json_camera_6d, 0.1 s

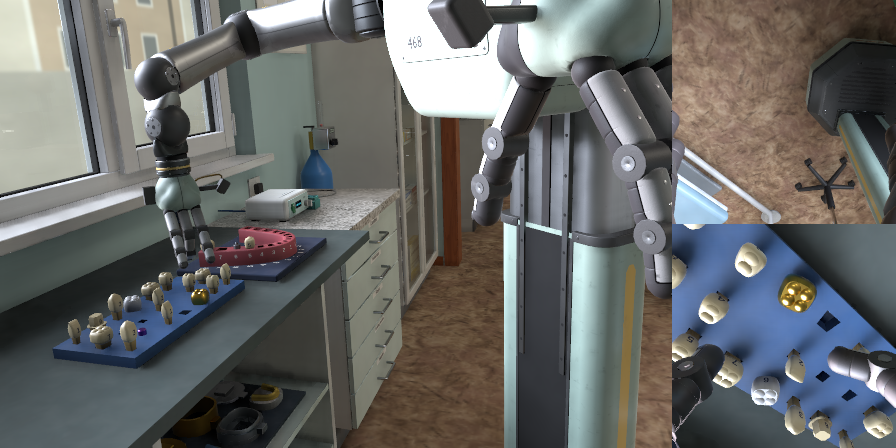R -277 54 1061, 7 97 22, 44 17 -88, 64, tips 0 -48 145, 23 103 129, 0 33 135, -23 102 129. L 138 0 334, 7 97 24, -43 -19 88, 126, tips 0 76 145, 23 -74 147, 0 -74 147, -23 -74 147. Base. Camera 403, -7 -97 -24
{"right": {"position": [-0.277, 0.054, 1.061], "rotation": [0.897, -0.163, 0.412, 0.437, 0.171, -0.883], "gripper": 0.064, "thumb": [0.000, -0.048, 0.145], "index": [0.023, 0.103, 0.129], "middle": [0.000, 0.033, 0.135], "ring": [-0.023, 0.102, 0.129]}, "left": {"position": [0.138, 0.000, 0.334], "rotation": [-0.898, 0.171, -0.405, -0.433, -0.190, 0.881], "gripper": 0.126, "thumb": [0.000, 0.076, 0.145], "index": [0.023, -0.074, 0.147], "middle": [0.000, -0.074, 0.147], "ring": [-0.023, -0.074, 0.147]}, "base": [0.000, 0.000, 0.000]}

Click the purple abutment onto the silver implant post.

{"right": {"position": [-0.297, 0.071, 1.006], "rotation": [0.842, -0.180, 0.509, 0.535, 0.144, -0.833], "gripper": 0.047, "thumb": [0.000, -0.039, 0.136], "index": [0.023, 0.103, 0.129], "middle": [0.000, 0.023, 0.131], "ring": [-0.023, 0.102, 0.129]}, "left": {"position": [0.138, 0.000, 0.334], "rotation": [-0.898, 0.170, -0.405, -0.433, -0.191, 0.881], "gripper": 0.126, "thumb": [0.000, 0.076, 0.145], "index": [0.023, -0.074, 0.147], "middle": [0.000, -0.074, 0.147], "ring": [-0.023, -0.074, 0.147]}, "base": [0.000, 0.000, 0.000]}
